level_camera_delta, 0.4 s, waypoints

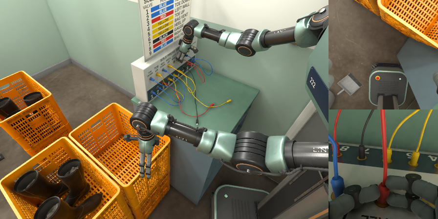R 100 653 1080, -17 96 23, -52 11 -85, 6, tips 0 -12 130, 12 10 130, -12 11 132. L -68 658 377, 0 100 0, 17 0 99, 126, tips 0 75 145, 12 -74 147, -12 -74 147. Base. Camera 823, -1 72 69, 100 2 0

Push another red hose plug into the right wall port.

R496499502501500501494t500517487i500486492m500483490 L498501501500500500500 B500500500
